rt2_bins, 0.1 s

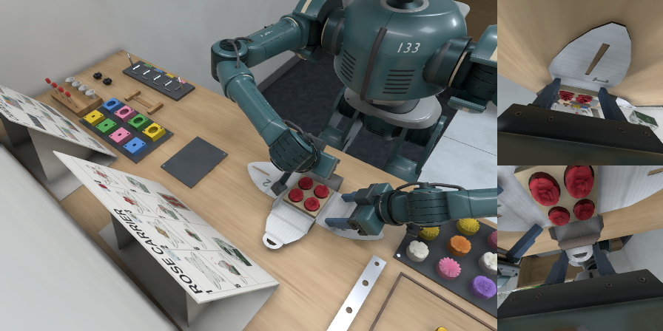R 358 8 87, -65 -1 -76, 2 -100 0, 46. L 405 92 16, 3 -72 -70, 100 4 0, 71. Base. Camera 806 226 659, -45 -47 -76, -64 76 -9

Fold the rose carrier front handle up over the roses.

0 128 128 128 127 128 128 158 128 128 128 128 128 128 90 128 128 128
